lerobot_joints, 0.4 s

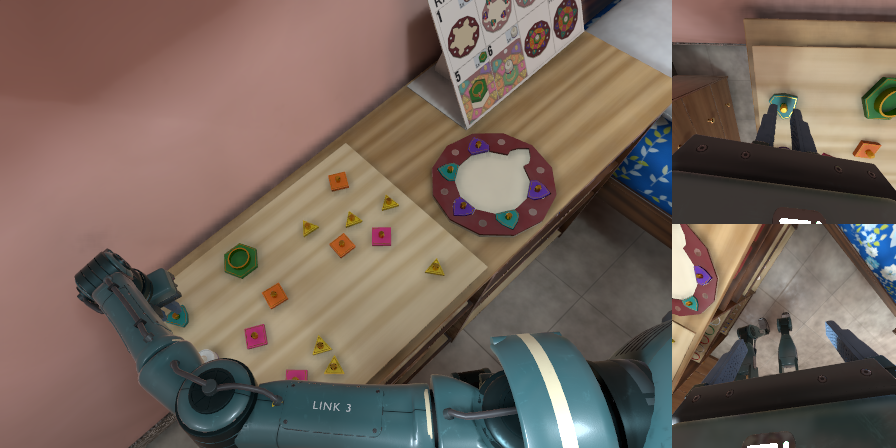R joints 105 52 -89 121 -75 97 -110, 371 -189 1053, 0 0 -100, 0 -100 0, 110. L joints 75 86 -95 44 105 -75 -19, 289 754 875, 2 0 -100, 43 -90 1, 20. Torso joints 389. Base. Camera 45 357 1668, 44 8 -89, -5 -99 -11
{"right_j1.pos": 105.5, "right_j2.pos": 52.1, "right_j3.pos": -88.6, "right_j4.pos": 120.5, "right_j5.pos": -74.8, "right_j6.pos": 96.8, "right_j7.pos": -110.5, "right_grip.pos": 100, "left_j1.pos": 75.4, "left_j2.pos": 86.3, "left_j3.pos": -95.2, "left_j4.pos": 44.0, "left_j5.pos": 104.9, "left_j6.pos": -74.9, "left_j7.pos": -18.7, "left_grip.pos": 18, "t1.pos": 389.5, "forward.pos": 0.0, "left.pos": 0.0, "turn_left.pos": 0.0}

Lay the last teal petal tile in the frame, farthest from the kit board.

{"right_j1.pos": 105.5, "right_j2.pos": 52.1, "right_j3.pos": -88.6, "right_j4.pos": 120.5, "right_j5.pos": -74.8, "right_j6.pos": 96.8, "right_j7.pos": -110.5, "right_grip.pos": 100, "left_j1.pos": 71.6, "left_j2.pos": 84.8, "left_j3.pos": -96.6, "left_j4.pos": 42.4, "left_j5.pos": 108.9, "left_j6.pos": -71.5, "left_j7.pos": -19.9, "left_grip.pos": 18, "t1.pos": 389.5, "forward.pos": 0.0, "left.pos": -0.2, "turn_left.pos": 0.0}
